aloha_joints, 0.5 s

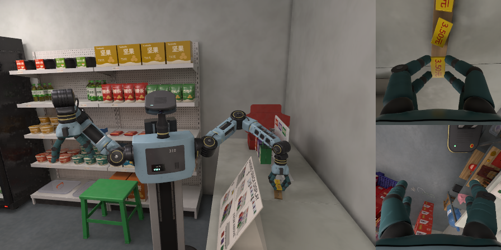R joints 19 138 11 98 -37 110 104, 302 -365 392, 0 0 -100, 0 100 0, 112, tips 19 -66 131, 19 66 131, -19 66 131, -19 -66 131. L joints 51 130 -73 110 -72 69 45, 216 588 66, 0 1 -100, 42 91 0, 23, tips 19 18 130, 19 -21 130, -19 -20 131, -19 19 131. Torso joints 634. Base. Camera 1172 -86 701, -95 19 -25, 20 98 -4
[0.892, 2.269, -1.273, 1.919, -1.251, 1.208, 0.789, 0.20, 0.019, 0.018, 0.130, 0.019, -0.021, 0.130, -0.019, -0.020, 0.131, -0.019, 0.019, 0.131, 0.334, 2.402, 0.191, 1.703, -0.642, 1.926, 1.817, 1.00, 0.019, -0.066, 0.131, 0.019, 0.066, 0.131, -0.019, 0.066, 0.131, -0.019, -0.066, 0.131, 0.634, 0.000, 0.000, 0.000]

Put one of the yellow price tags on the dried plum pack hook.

[0.901, 2.354, -1.047, 1.999, -1.238, 1.312, 0.797, 0.07, 0.019, 0.010, 0.127, 0.019, -0.006, 0.125, -0.019, -0.003, 0.125, -0.019, 0.003, 0.125, 0.334, 2.402, 0.191, 1.704, -0.642, 1.925, 1.817, 1.00, 0.019, -0.066, 0.131, 0.019, 0.066, 0.131, -0.019, 0.066, 0.131, -0.019, -0.066, 0.131, 0.634, 0.000, 0.000, 0.000]
